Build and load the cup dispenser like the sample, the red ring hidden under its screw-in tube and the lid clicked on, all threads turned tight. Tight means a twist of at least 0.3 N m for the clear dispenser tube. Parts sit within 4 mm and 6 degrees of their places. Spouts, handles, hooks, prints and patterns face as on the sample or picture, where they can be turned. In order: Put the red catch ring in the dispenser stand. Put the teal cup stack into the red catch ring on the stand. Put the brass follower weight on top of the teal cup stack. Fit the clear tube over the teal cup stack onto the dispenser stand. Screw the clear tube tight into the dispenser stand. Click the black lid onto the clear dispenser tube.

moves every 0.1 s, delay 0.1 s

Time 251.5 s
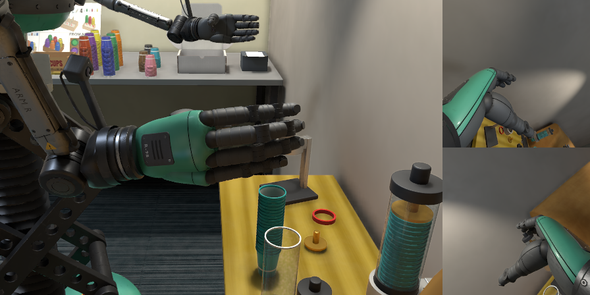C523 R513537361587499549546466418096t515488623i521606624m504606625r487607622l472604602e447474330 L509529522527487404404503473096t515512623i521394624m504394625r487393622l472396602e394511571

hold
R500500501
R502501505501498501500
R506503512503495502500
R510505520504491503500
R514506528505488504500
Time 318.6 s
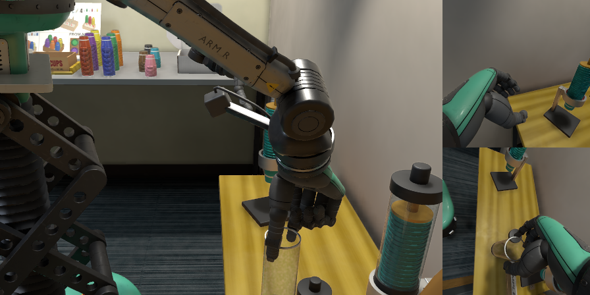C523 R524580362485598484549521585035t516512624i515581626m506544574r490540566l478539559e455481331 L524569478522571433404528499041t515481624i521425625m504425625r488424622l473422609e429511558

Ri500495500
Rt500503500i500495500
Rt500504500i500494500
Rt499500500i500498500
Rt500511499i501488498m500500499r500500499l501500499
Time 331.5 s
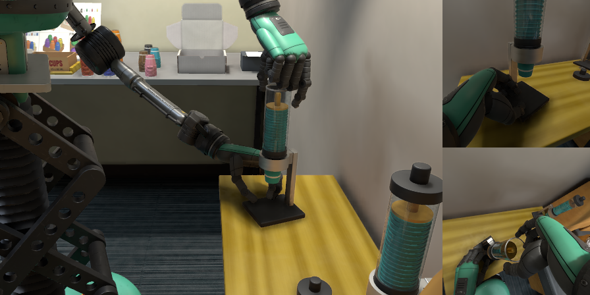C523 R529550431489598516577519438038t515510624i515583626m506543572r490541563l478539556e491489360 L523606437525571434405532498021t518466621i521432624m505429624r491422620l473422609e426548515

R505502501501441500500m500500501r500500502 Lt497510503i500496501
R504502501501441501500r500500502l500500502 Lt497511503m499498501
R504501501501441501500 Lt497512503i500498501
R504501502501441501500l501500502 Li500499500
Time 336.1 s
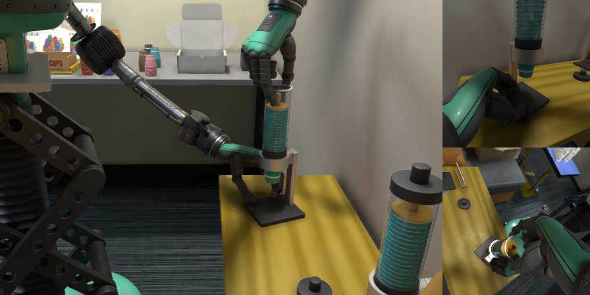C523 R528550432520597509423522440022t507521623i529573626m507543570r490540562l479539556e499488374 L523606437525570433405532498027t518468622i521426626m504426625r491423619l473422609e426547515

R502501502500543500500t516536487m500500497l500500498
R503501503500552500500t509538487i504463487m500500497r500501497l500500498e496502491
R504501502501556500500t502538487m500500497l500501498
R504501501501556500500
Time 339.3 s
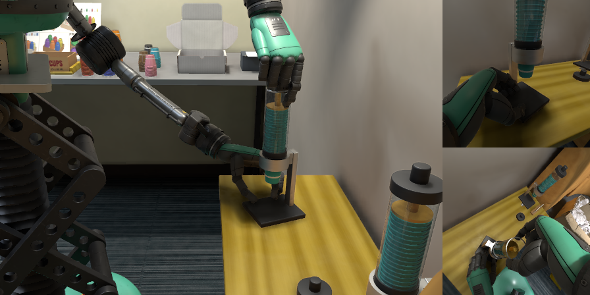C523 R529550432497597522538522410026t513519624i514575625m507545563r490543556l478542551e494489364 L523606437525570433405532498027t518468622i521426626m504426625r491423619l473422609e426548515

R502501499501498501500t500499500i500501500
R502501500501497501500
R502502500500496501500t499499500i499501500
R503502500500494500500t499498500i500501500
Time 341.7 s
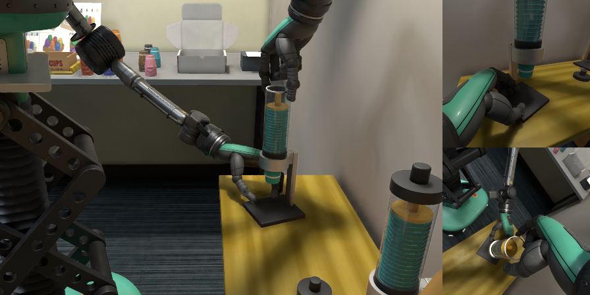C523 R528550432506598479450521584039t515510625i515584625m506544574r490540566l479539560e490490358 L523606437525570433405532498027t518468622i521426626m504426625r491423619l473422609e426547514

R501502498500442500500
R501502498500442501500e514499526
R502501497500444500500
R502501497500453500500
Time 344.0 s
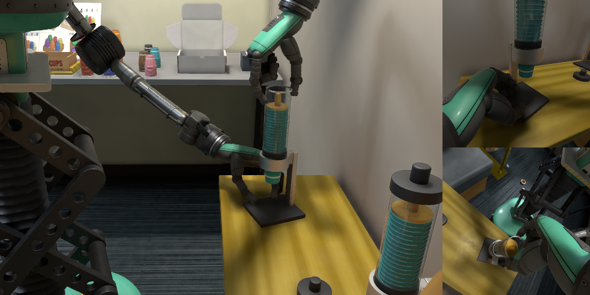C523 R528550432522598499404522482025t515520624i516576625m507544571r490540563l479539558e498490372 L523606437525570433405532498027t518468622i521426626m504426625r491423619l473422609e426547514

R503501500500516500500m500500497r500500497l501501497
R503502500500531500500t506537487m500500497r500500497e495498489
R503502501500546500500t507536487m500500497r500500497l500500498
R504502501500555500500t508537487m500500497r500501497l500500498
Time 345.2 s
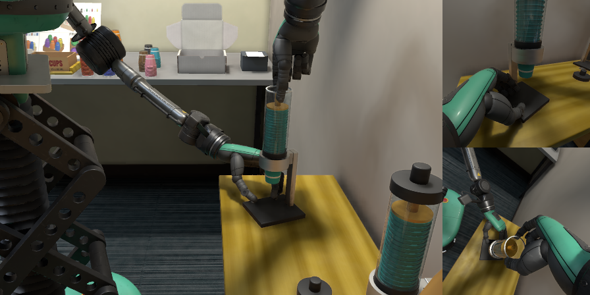C523 R529550432491598480513521597025t517520624i517575625m507545563r490542556l478541551e486489352 L523606437525570433405532498027t518468622i521426626m504426625r491423619l473422609e426548515

R504502499499558500500e489495489
R504502499499558500500e494495494
R504502498499558501500e499497499
R503502498499559501500e505500505
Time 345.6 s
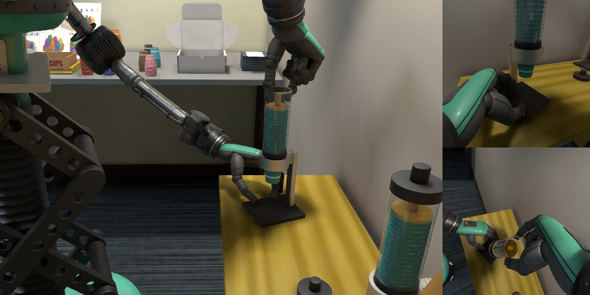C523 R529550432479598493578521559026t516519625i516575625m507545563r490542556l478542551e480487347 L523606437525570434405532498027t518468622i521426626m504426625r491423619l473422609e426547515

R503502498499559501500
R503502498499559500500
R503502499499558501500
R503502499499552501500e521501525
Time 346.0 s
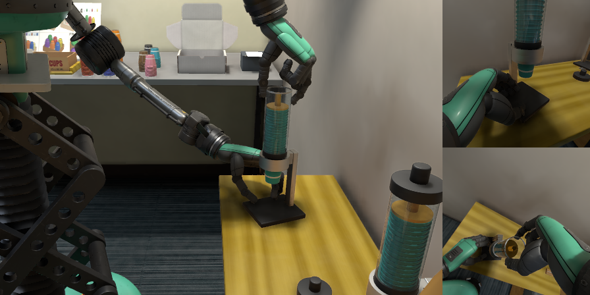C523 R528550432480597511596522485026t515519624i516575625m507545563r490542556l478542551e483488349 L523606437525570434405532498027t518468622i521426626m504426625r491423620l473422609e426547514

R503502499498542501500
R503502498498528501500
R503502498499514502500t512538487r499501500
hold
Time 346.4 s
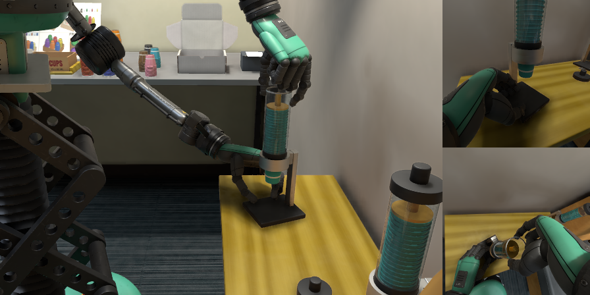C523 R528550432488597519577522440025t510520624i518575625m507545563r490542556l478542551e489489357 L523606437525570433405532498027t518468622i521426626m504426625r491423620l473422609e426548514

Rt514537486
hold
R504502499499502501500
R503502499499507501500t513538486
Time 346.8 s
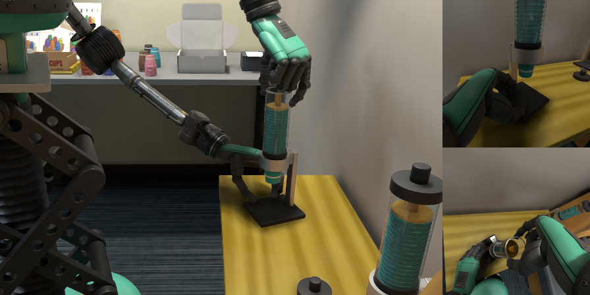C523 R528551432487597519576522439025t512520624i518575625m507545563r490543556l478542551e489489357 L523606437525570433405532498027t518468622i521426626m504426625r491423620l473422609e426548514

R503502499500514501500
R503502499500517501500
R503502499500517501500t516538486i502465487
R503502499500512502500
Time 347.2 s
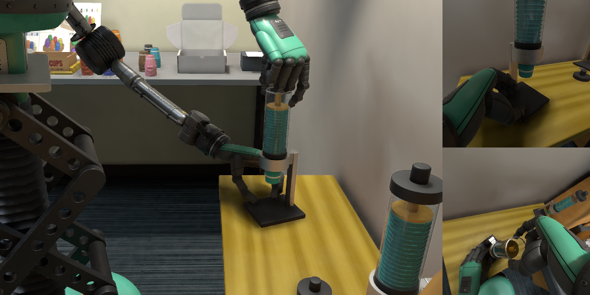C523 R528551432491597521566522428025t509520624i520574625m507545563r490543556l478542551e491489359 L523606437525570433405532498027t518468622i521426626m504426625r491423620l473422609e426548514

Rt519538486i498464486
Rt518538486i494463485
Rt519538486
hold
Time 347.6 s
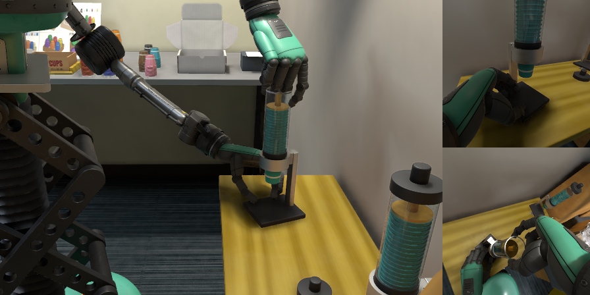C523 R528551432492597522560522423024t509520624i522574625m507545563r490543556l478542551e492489360 L523606437525570434405532498027t518467622i521426626m504425625r491423620l473422609e426548514

R503501499500505501500t522539486i499464487
R502501499500512501500e504498506
R502502499499514501500
hold
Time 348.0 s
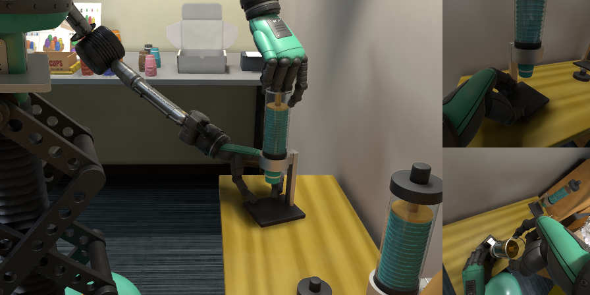C523 R528551432493597522557522421025t508520624i520574625m507545563r490543556l478542551e492489361 L523606437525570433405532498027t518467622i521426626m504425625r491423620l473422609e426548515

R503502499500505502500
hold
hold
R501502498500511502500
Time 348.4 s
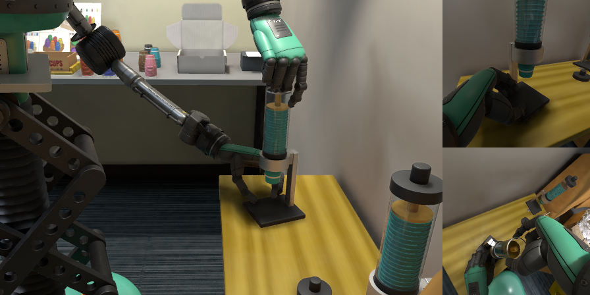C523 R529551432495597522551522417025t514519624i519574625m507545563r490543556l478542551e493489362 L523606437525570433405532498027t518467622i521426626m504425625r491423620l473422609e426547515

R500501498500519502500
R499502498500517502500
Rt499526489
Rt487517493i504470486 Lt498513503
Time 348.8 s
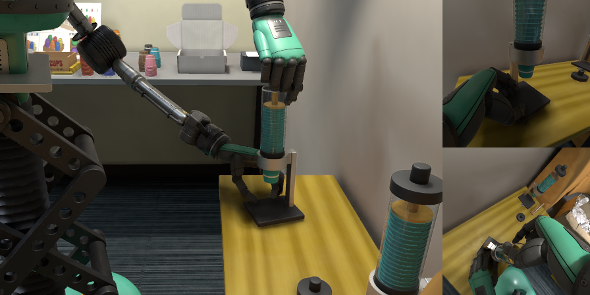C523 R530551431499597522535521409000t532550615i518553620m507545563r490543556l478542551e494490364 L523605436524570433405531499027t518468622i521426626m505425625r492422620l473422609e427547515

Rt489507499i503484493
R501502501i502487494
R502503499t491507498i503486493
R503504495t491506498
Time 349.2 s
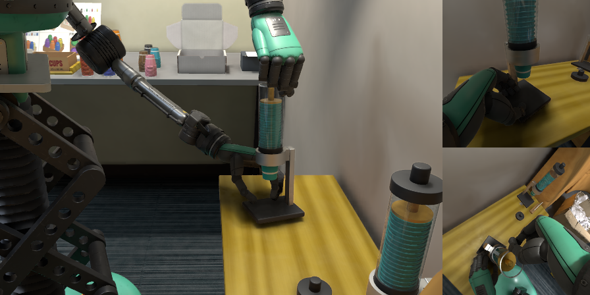C523 R529550431499597523534522409000t528556614i518546619m507545563r490543556l478542551e494490364 L523605436524570433405531499027t519468622i521426626m505425625r492422620l473422609e427547515

R503504492
R504504491
R504503491
R505503491
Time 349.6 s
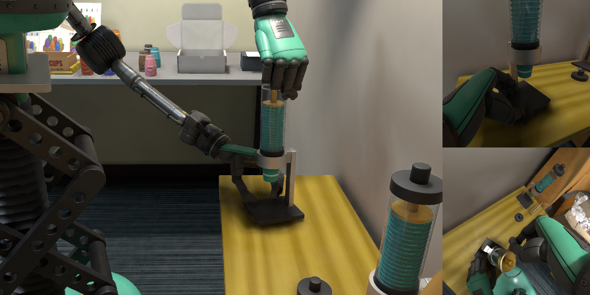C523 R530550428498597523534522409000t528556614i518547619m507545563r490543556l478542551e493490362 L523605436524570433405531499027t519468622i521426626m505425625r492422620l473422609e426547515

R505502492500499501500
R505500491
R506496490
R507491487t491506497i503486492
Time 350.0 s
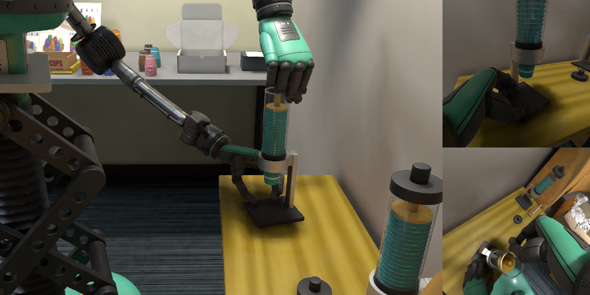C523 R532550424498597523534522409000t528556615i518546619m507545563r490543556l478542551e491490359 L523606436524570433405531498027t519468622i521426626m505425625r492422620l473422609e426548514

R508489485t487478510i498512507m500499512r500497510l501497509
R507489487
R506492491i498509505
Rt490488504i500500501
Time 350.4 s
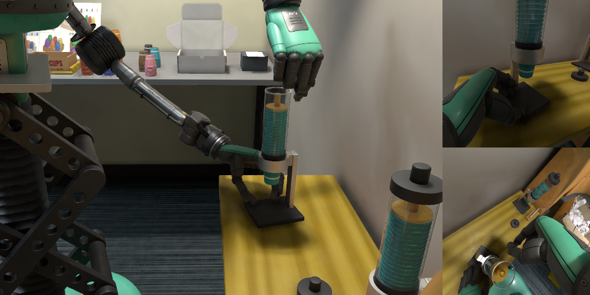C523 R534546419497597523535523409000t521541623i516555625m507543573r490540565l479538559e489488356 L523606436524570433405531498027t519468622i521426626m505425625r492422620l473422609e426548514

Rt497499501i500495500
Rt499504500
Rt500505500
Rt500506500 L502501500500500500500
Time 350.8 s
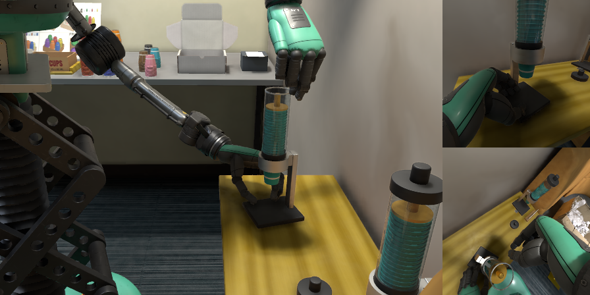C523 R534545418497597523535522409000t515537625i517552626m507544575r490540566l479539560e488488355 L523606436524570433405531498027t519468622i521426626m505425625r492422620l473422609e426548514

Rt500505499i500498499
Rt501516494i503483493m500500498r500500498l500501498
Rt504528486i506470485m500500497r500500497l501500497
Rt505535480i507464478m500500497l501500497
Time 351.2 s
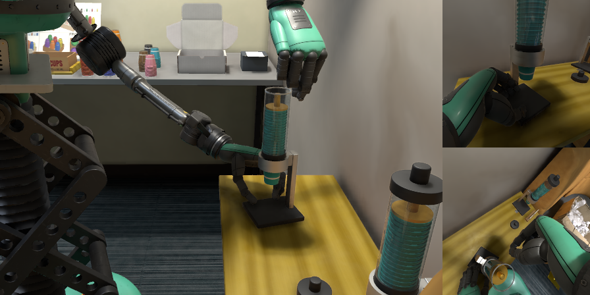C523 R534545418497597523535522409000t515542624i518551625m507544573r490540565l479539559e488488355 L524605436525570433405532499031t517472623i521426626m504425625r489425621l473422609e426548514

R500500499t505533481i505465478m500500497r500500498l501500498 L499504501
R501496497t505519489i504479488m500500499l500501500 L500499499
R501493493500500499500t504489500i500509500m500500502r500500501l500500501 L502492497
R501501485500501496500t503465502i498535503m500500504r500500502l500500502 L502483497
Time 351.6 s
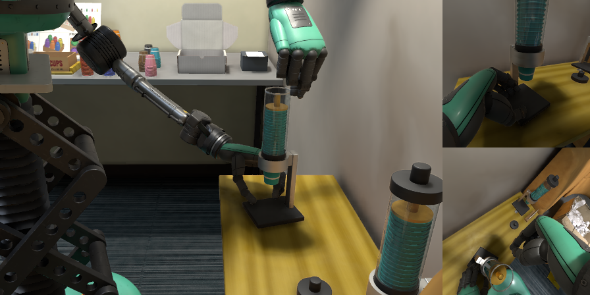C523 R535544417497597523535522409000t511543622i517549625m507544571r490540563l479539557e488488355 L524604435524570433405532498034t517474624i521426626m504425625r488425621l473422609e427547514

R500515477500501493500t502464502i499537502 L502475500t499505500i500499500
R499528470500502490500t501475500i499526500r500500502l500500502 L497470509
R500535466500502488500t501491499 L494466518500502500500
R500540465499503486500 L490462526
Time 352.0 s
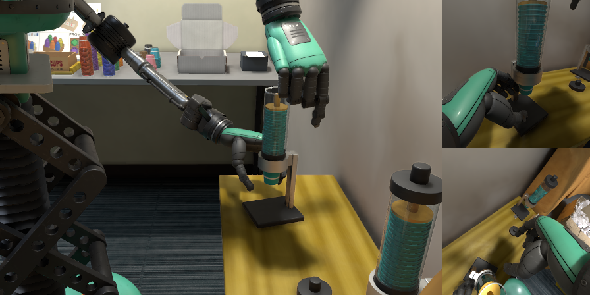C523 R535551408508597523535519408041t514508624i516585626m507544574r490540565l479539559e482489348 L523594437524570433405532498041t515482624i521425626m504425625r488424621l473422609e431542522

R500542465499503486500i499500499 L488458530500503501500e507463550
R499543465500502486500t500500501 L487457532500503501500e504460548
R499544465500502486500t500501501 L489458531500504500500e501460542
R499544466500503486500 L490464526e497466534
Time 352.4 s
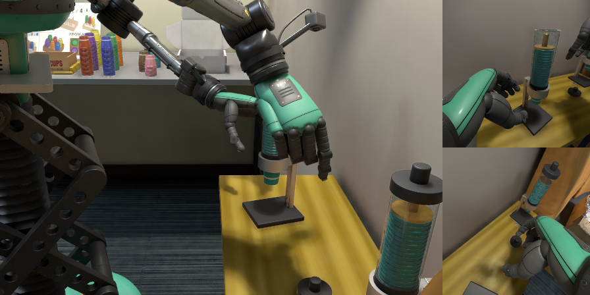C523 R536568393527594522535511407043t515507624i515586625m507544574r490540566l479539560e472491340 L518578448522570432405531502042t515482624i521425626m504425625r488424621l473422609e433529542

R500543467499503486500t500501500i500499500 L492470521499503500500e497471526
R500535474499502489500t500501500 L494481514e497480516
R500524483500501492500 L498489508e498488508
R501517489500501494500 L498495504e499494504
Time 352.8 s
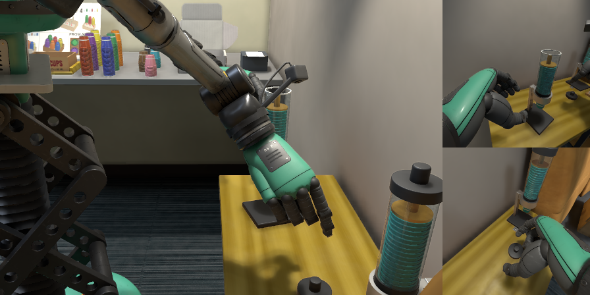C523 R537583382543588520534505406041t515509624i515585625m507544574r490540566l479539560e469493338 L515568456520570431405531505042t515482624i521425626m504425625r488424621l473422609e432517553

R500516489500501495500 L499495503e500496503
R500516489500501495500e499509501 L499496503e499496504
R500514491500501496500e496512499 L499496502e499497502
R500512493500501497500e493514499 Le500499501
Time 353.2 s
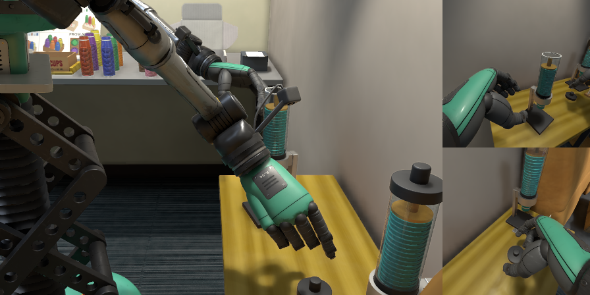C523 R537589378549585520533503406041t515509624i515585625m507544574r490540566l479539560e469495338 L515566457520570431405531505042t515482624i521425626m504425625r488424621l473422609e431515554

R500510495500501497500e492514498
R499510494500501497500e491515498
R499509494500501497500e490514498
R500510494500501497500e491514499
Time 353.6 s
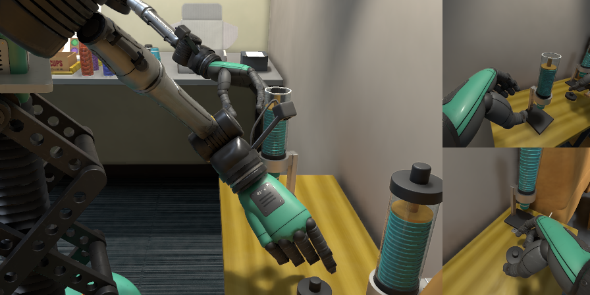C523 R538594375553583519532501405041t515509624i515585625m507544574r490540566l479539560e466501338 L515566457520570431405531505042t515482624i521425626m504425625r488424621l473422609e431515555

R500510495e492513500
R499512496500500498500e493514501
R499509497
hold
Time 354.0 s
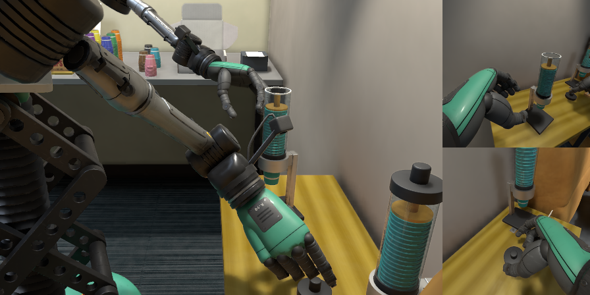C523 R537598373555581519532500405041t515509624i515585625m507544574r490540566l479539560e462506338 L515566457520570431405531505042t515482624i521425626m504425625r488424621l473422609e431515555

hold
R500500501
hold
R500501500499500501500t500503500i500496500 L500500500
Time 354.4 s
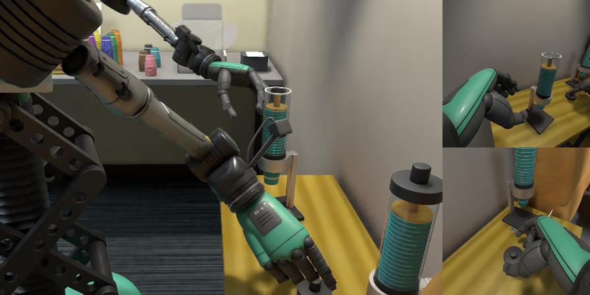C523 R538598373556581519532500405041t515509624i515585625m507544574r490540566l479539560e462507338 L515566457520570431405531505042t515482624i521425626m504425625r488424621l473422609e431515555

R500503500499500502500t500504500i500495500
R500507501498499503500i500495500
R500512501498499504500t500503500i500495500
R500515501498499505500t500503500i500495500
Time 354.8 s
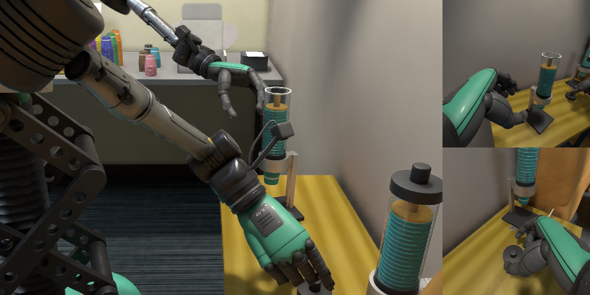C523 R538600373553583518532499405035t515512624i515580625m507544574r490540566l479539560e462509338 L515566457520570431405531505042t515482624i521425626m504425625r488424621l473422609e431515554

R500513501t501503500i500495500
R500510500t501504500i500495500
Rt500504500i500495500
Rt500504500i500495500
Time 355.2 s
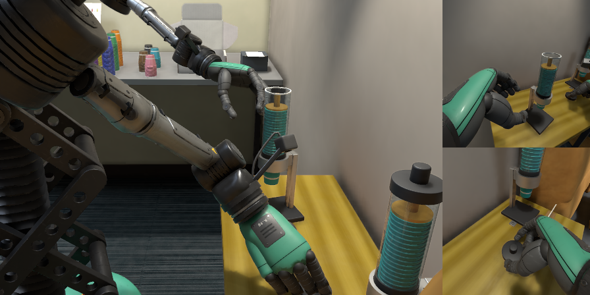C523 R537606373550585517533499406027t515516624i515573625m507544574r490540566l479539560e462513340 L515566457519570431405531505042t515482624i521425626m504425625r488424621l473422609e431515554

Rt500504500i500495500
Rt500505500i500495500
Rt500505500i500495500
Rt500505500i500495500
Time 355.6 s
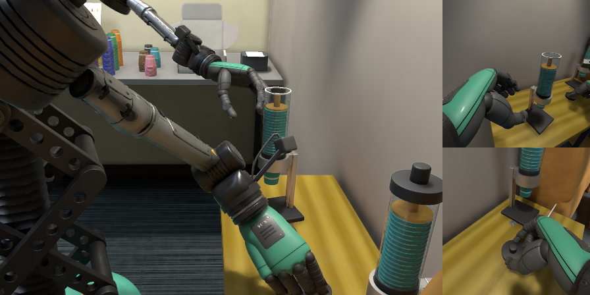C523 R537606373550585517533499406019t515521625i515567625m507544574r490540566l479539560e462513340 L515566457520570431405531505042t515482624i521425626m504425625r488424621l473422609e431515554

Rt500505500i500495500
Rt499505500i500495500
Rt499505500i500494500
Rt500505500i501494500
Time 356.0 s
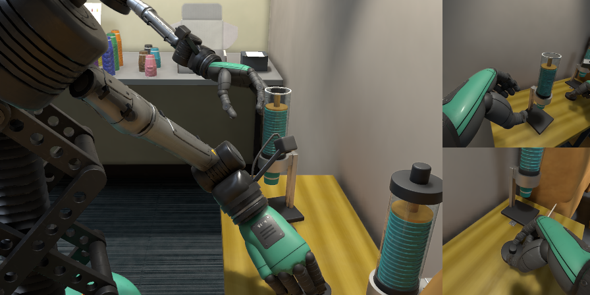C523 R537606373550585517533499406010t515528625i515561626m507544574r490540566l479539560e462513340 L515566457520570431405531505042t515482624i521425626m504425625r488424621l473422609e431515554

Rt500505500i501494500
Rt501503499i501496499
Rt501511497i502489496m500500498r500501498l500500498
Rt502519493i503482492m500500497r500500497l501500497
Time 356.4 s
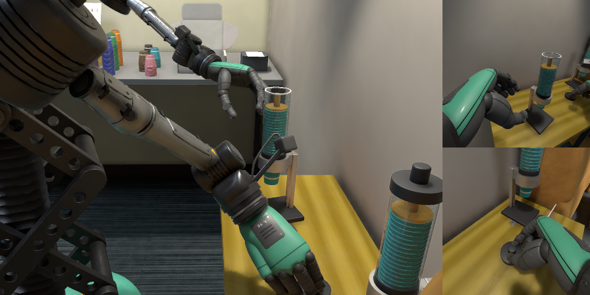C523 R537606373550585517533499406007t515529625i516558626m507544574r490540566l479539560e462513340 L515566457520570431405531505042t515482624i521425626m504425625r488424621l473422609e431515554

Rt502522492i503479491m500500497r500500497
Rt502523492m500500497r500500497l501501497
Ri500478490m500500497r500500497
R498499500t504520493i493478489m500500497r500500497l500500498
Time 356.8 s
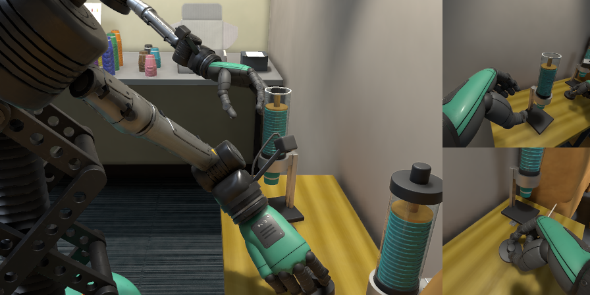C523 R537605373550585517533499406001t513534623i528555626m507544570r490540562l479540556e462513340 L515566457520570431405531505042t515482624i521425626m504425625r488424621l473422609e431515554

R497499500t507518494m500500497r500501497l500500498
Rt511519494i500478490m500500497l500500498
Ri501478490m500500497r500501497l500501498
hold
